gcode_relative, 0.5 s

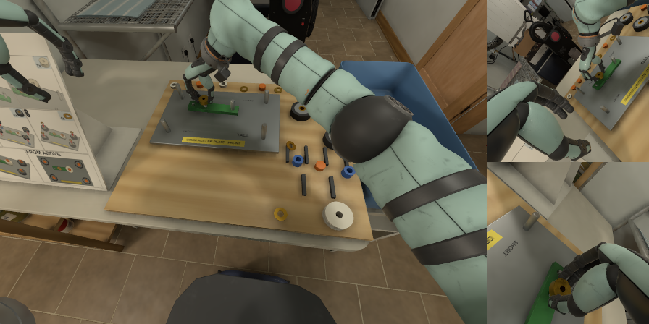R 604 179 66, 0 1 -100, 18 98 0, 20, tips 13 20 105, 18 53 105, 4 53 105. L 418 299 243, 0 0 -100, -98 17 0, 42, tips 12 -12 104, 17 -66 105, 3 -67 105. Base. Head 7 42. Camera 224 13 392, 51 9 -85, 12 -99 -4

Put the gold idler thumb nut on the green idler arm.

T1 G91 G1 X0.1 Y-2.1 Z-6.0 A0.0 B0.0 C-0.7 S4.9
T1 M100 (thumb) 2.3 6.0 -1.8
T1 M100 (index) -0.4 -2.8 -0.4
T1 M100 (middle) -0.2 -1.1 -1.0
T2 G91 G1 X0.0 Y0.0 Z0.0 A0.0 B0.0 C0.0 S42.4
